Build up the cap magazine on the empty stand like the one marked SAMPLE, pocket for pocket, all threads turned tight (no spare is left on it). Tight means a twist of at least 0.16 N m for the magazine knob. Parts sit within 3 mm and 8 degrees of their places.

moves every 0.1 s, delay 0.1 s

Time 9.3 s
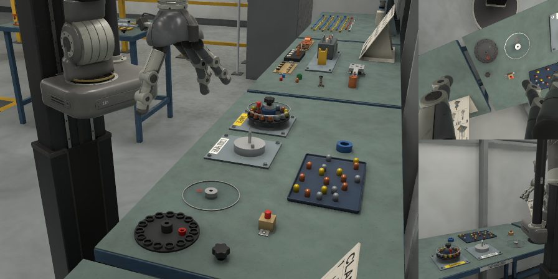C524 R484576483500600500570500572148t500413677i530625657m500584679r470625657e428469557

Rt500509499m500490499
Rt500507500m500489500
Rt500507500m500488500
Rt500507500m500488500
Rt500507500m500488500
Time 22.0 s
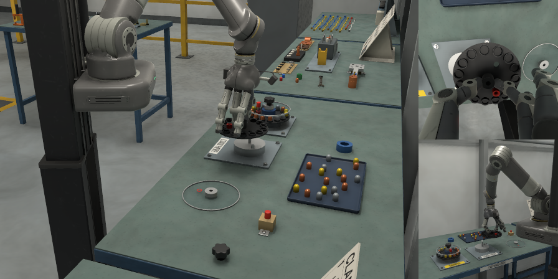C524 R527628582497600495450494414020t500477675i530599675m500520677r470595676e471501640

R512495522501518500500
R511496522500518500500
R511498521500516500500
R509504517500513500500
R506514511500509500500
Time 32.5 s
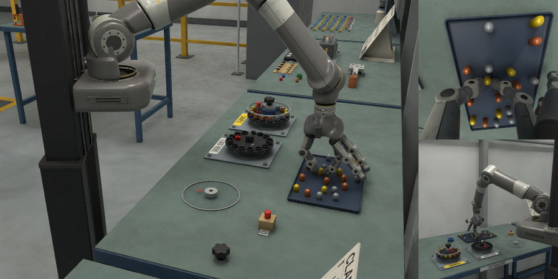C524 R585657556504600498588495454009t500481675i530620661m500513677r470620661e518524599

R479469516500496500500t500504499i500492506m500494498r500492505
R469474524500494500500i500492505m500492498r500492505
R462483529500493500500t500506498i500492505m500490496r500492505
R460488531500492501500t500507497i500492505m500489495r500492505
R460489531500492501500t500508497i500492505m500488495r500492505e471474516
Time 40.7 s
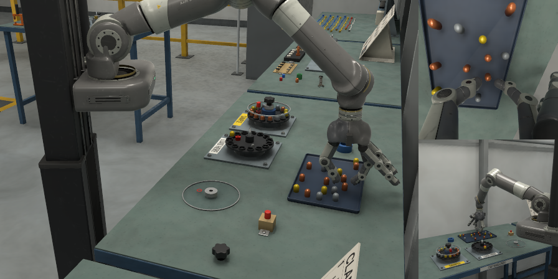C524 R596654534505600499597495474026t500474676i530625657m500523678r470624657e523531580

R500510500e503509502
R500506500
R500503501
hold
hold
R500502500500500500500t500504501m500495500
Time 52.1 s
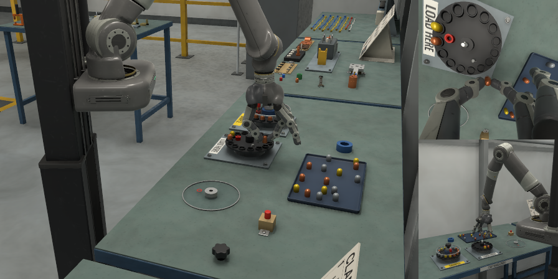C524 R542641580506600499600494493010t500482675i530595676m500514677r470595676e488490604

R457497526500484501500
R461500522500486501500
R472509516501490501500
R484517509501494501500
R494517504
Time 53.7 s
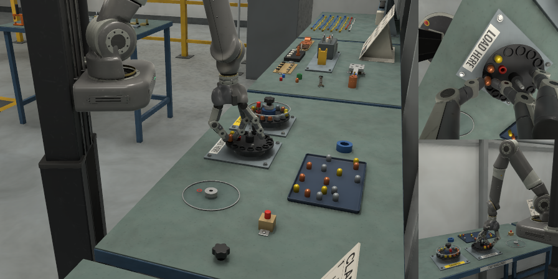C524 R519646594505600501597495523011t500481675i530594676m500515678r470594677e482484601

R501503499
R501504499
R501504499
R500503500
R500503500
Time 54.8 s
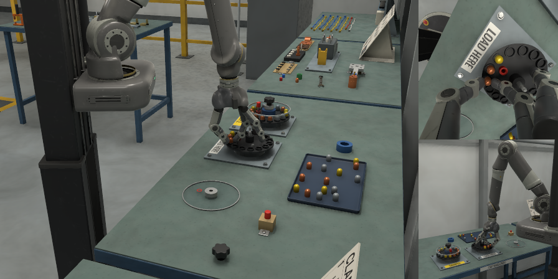C524 R519649594505600501597495523011t500481675i530595676m500515678r470595676e485486600

Rt500505498m500492497
Rt500502499m500497499
R500500500500499500500t500499500m500501500
Rt500498500m500502500
R500501500t500496500m500503500
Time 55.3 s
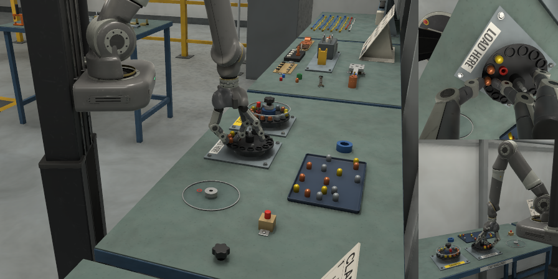C524 R519649594505600501597495524013t500480675i530595676m500516678r470595676e484486600

Rt500495500m500504500
R501498500t500490500i500514492m500509500r500514493e498500503
R501489500t500493500i500520489r500520489e488494506
R503480498t500496500i500520488r500519488e480490506
R514477488500497500500i500516489r500515489e484491501
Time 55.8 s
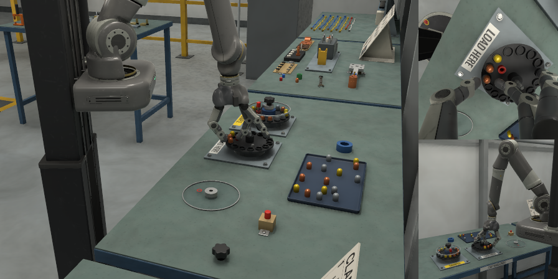C524 R520646594505600501597495524030t500471675i530611668m500525678r470610668e482485601

R528479479500494500500i500510492r500511492
R538489472500493500500i500506494r500507494
R542499468500492500500i500503497r500503497
R543503467500491501500i500502498r500503498
R543504467500491500500i500502499r500503497
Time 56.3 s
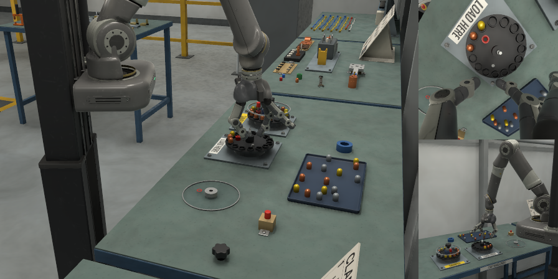C524 R537639580505600502593495536032t500471675i530623658m500526678r470620661e484485597

R543504467500491499500r500503497
R542503468500491499500e526519486
R543503468500491499500
R543503468500491499500
R543503467500491499500
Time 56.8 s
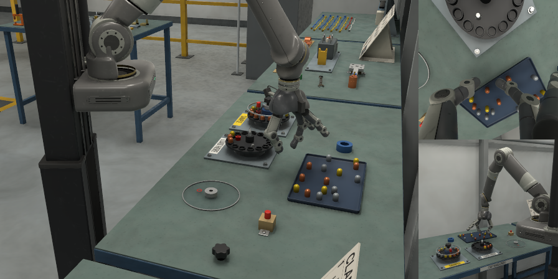C524 R561641561504600503585495552032t500471675i530625657m500526678r470624657e499496588

R542503467500491499500
R541504470500492499500
R537507473500493499500
R526514480500495499500
R515520488499497499500
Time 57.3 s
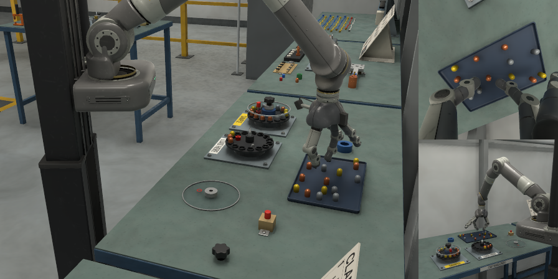C524 R583644544503600504576495565032t500471675i530625657m500526678r470624657e512510576

R506517496
R501511500
R500504500500500499500
hold
hold
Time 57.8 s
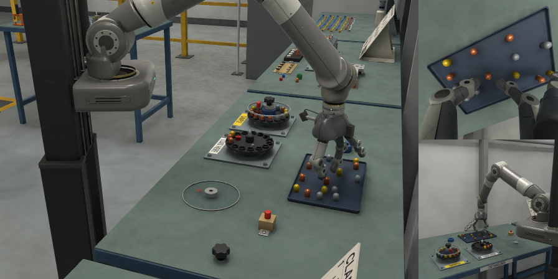C524 R586651542503600503575495567032t500471675i530625657m500526678r470624657e517517573

hold
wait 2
R500506501t500503500m500496500
R500512502t500511500m500489500
R500514501
R501513500t500503499m500495498
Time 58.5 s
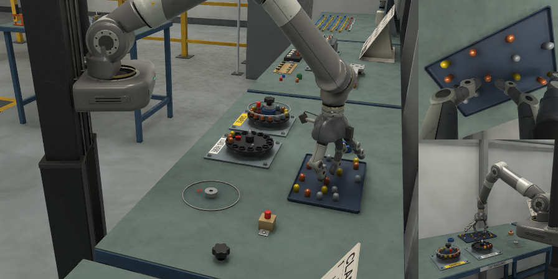C524 R586654543503600503574495567025t500474676i530625657m500522678r470624657e517518573

R500509500t500509497i500497503m500486494r500495504
R499506500t500501500i500499500m500498500r500501500
Rt500508498i500498501m500489497r500498502e501502502
Rt500515495i500494505m500478491r500493505
Rt500519492i500492506m500471485
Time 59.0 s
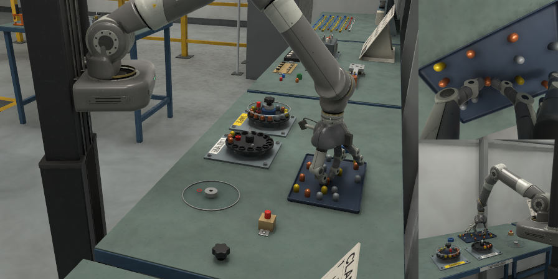C524 R586658543504600503575495566011t500481675i530622659m500515677r470623658e519521573

R500499500t500516493i500492506m500473487r500492506
R500491500i500492506m500475488r500492505
R498481502t500514494i500492505m500477489r500492505
R487473509t500513495i500492505m500478490r500492505
R476471516500501500500i500492505m500479491r500492504
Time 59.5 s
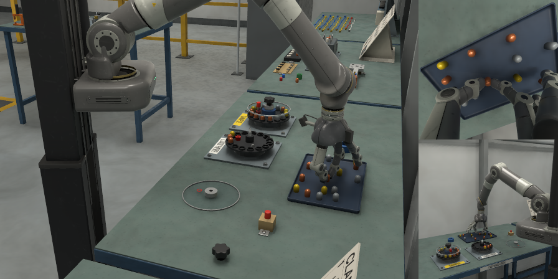C524 R586654543504600503575495567009t500482675i530611668m500514677r470609668e517518574

R466479523i500492505r500493504
R461489528500502500500t500512495i500492504m500480491r500494504
R458494529i500492504r500495503e478474519
R457494530500502501500i500494503r500494503
R458494530500502501500t500511496m500481492r500495503
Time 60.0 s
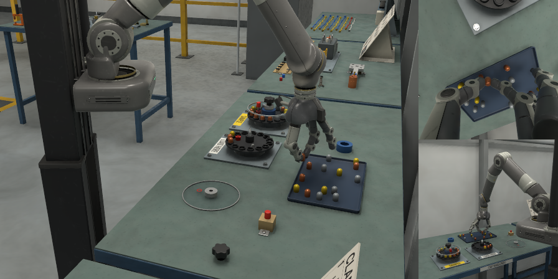C524 R567644556505600503576494565009t500482675i530598674m500514677r470600674e505500582

R458494529500502501500
R458494529500502501500
R458494529501502501500
R458494529501502501500m500482492
R458495529500502501500
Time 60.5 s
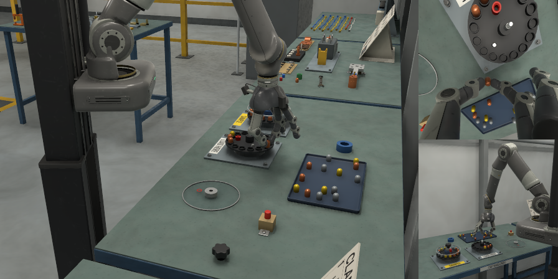C524 R543641573505600503579494561010t500481675i530595676m500514677r470595677e490488589

R461497527t500511496
R465500524500501501500
R475508517
R486516510
R494516504
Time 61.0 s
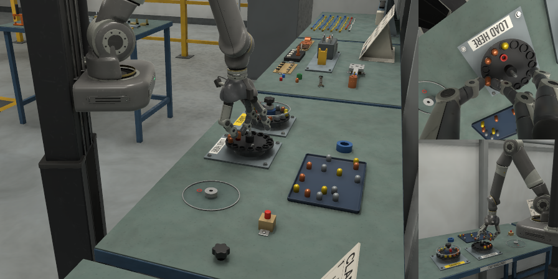C524 R524640587505600503580494559010t500481675i530595676m500514677r470595677e480482594

R498511501
hold
R500501500
hold
hold
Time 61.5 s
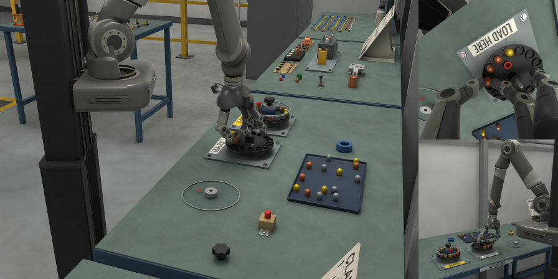C524 R522646588504600503580495559010t500481675i530595676m500514677r470595677e484484593

R500500500500501500500
hold
hold
R500502499
R500504499
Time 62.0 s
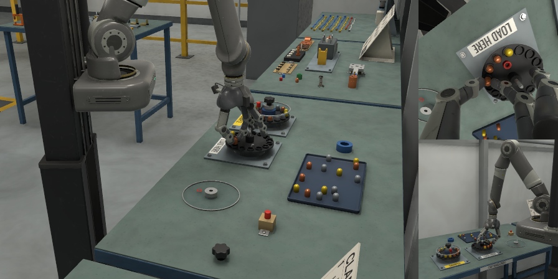C524 R522646588504600503581495559010t500481675i530595676m500514677r470595677e484484593

R500505500
R500505500
R500504500
R500503500
R500502500
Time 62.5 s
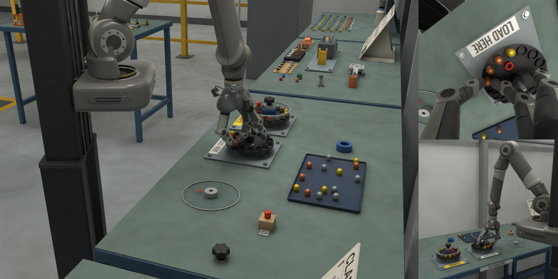C524 R522648588504600503581495559010t500481675i530595676m500514677r470595677e487486592

hold
hold
R500502500500499500500t500505498m500491497
Rt500500501m500499500
R500501500t500498500m500501500
Rt500497500m500503500
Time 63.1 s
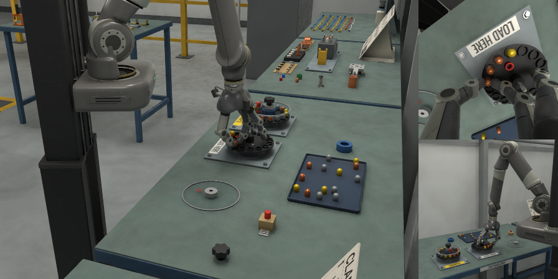C524 R522649588504600503580495559011t500481675i530595676m500515677r470595677e487486592

Rt500497500m500504500
R500499500t500492500i500509496m500509500r500509496
R500491500t500492500i500517491m500509500r500517491e492495506
R502483498t500495500i500518489r500521487e484490508
R511477491500496500500i500515490r500516489
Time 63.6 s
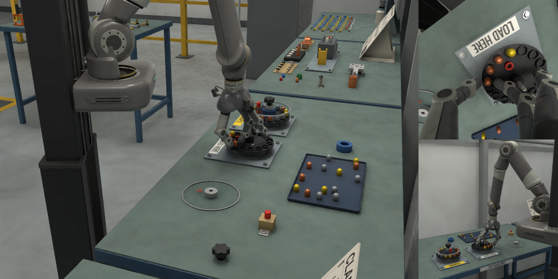C524 R522647588504600503580495559027t500473676i530603673m500523678r470604673e486485593

R521477482500492500500i500513490r500512491
R531487474500489500500i500510492
R536499470500487501500r500505495
R538504469500485501500i500503497
R538505468500485500500r500503497
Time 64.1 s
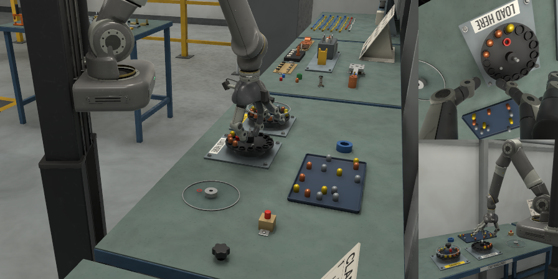C524 R535639577503600504569495572032t500472676i530623659m500526678r470622659e485484589

R537504468500486499500i500501499
R537504469500486499500e522517484
R538504469500486499500
R537504469500486499500
R534506471500488499500
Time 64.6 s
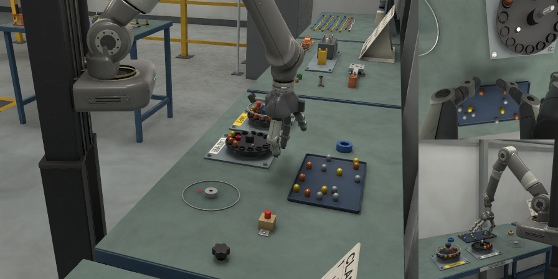C524 R556642560502600505546495589032t500472676i530625657m500527678r470624657e499494578

R528510476499490499500
R519515485499493500500
R510518492500496500500
R504515497
R501510499
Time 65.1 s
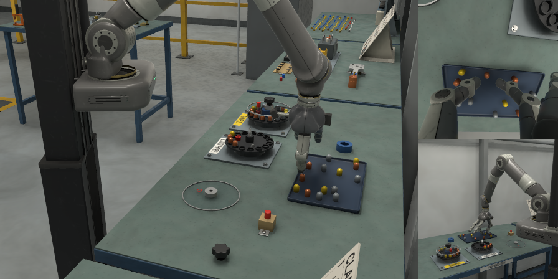C524 R569648548500600505530495595032t500472676i530625657m500527678r470624657e508505570

hold
hold
hold
hold
hold
R500506501t500508500m500493500
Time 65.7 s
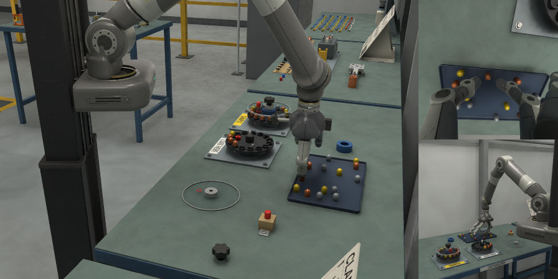C524 R569651548501600505530495595032t500472676i530625657m500527678r470624657e509506569

R500512501t500511500m500489500
R500514500t500507500m500493500
R500512500500500499500t500505499i500498502m500493498r500498502
R500509500t500503500i500501500m500498500r500501500
R500506500t500505498i500499501m500494498r500499501
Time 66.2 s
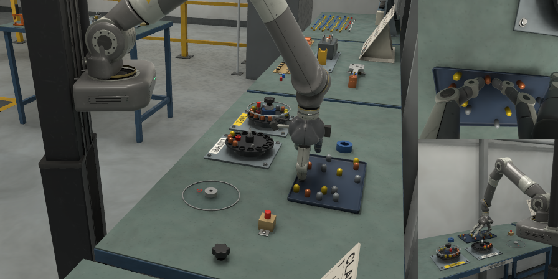C524 R569656548501600505530495595014t500480676i530624657m500517677r470624657e512510568

R500503500t500512495i500496503m500483493r500494505
Rt500518492i500492507m500472486r500492507
Ri500492507m500474488r500493506
R500498500i500493505r500494504
R500489500t500516493i500494504r500494504
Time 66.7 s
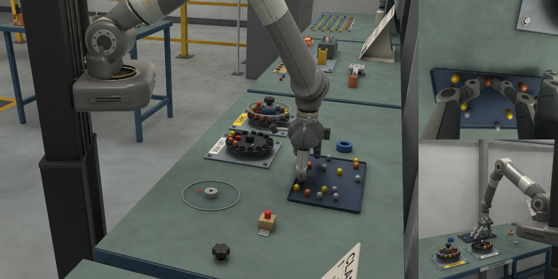C524 R569658548502600505530495595009t500483675i530616665m500515676r470615665e512511568

R498478502t500515494i500494504m500476489r500495503
R491468508500501500500i500494504r500493504e483477512
R482464515500503500500i500494504m500477489r500493504e477470517
R471473524500504501500m500477490r500493504
R464485530500505501500t500514494i500498501r500494503
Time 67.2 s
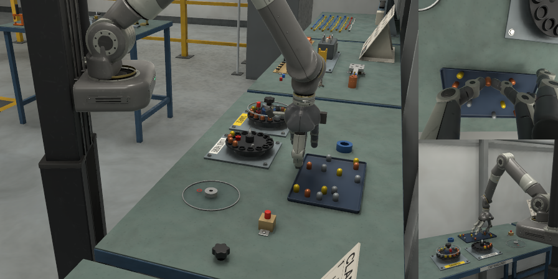C524 R565645552502600505532494595009t500483675i530606672m500515676r470605672e504500572

R460493533500506501500
R459495534500506501500m500478490r500496502
R459495534500506501500i500498501r500496502
R460495533500506500500t500513495
R462497531500505500500i500498501m500479491r500497501
